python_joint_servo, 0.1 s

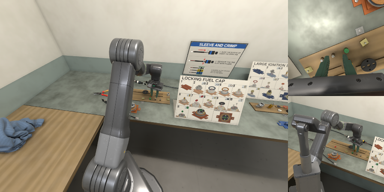R joints 50 49 68 0 64 12, 387 -496 67, 0 1 -100, 88 47 0, 33. Torso joints 395. Camera -101 -50 643, 61 -43 -67, -58 -82 0
arm.servo_j([0.878, 0.849, 1.183, 0.003, 1.114, 0.202])
arm.gripper.move(0.033)
torso.move(0.395)

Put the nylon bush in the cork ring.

arm.servo_j([0.944, 0.929, 1.026, -0.003, 1.181, 0.068])
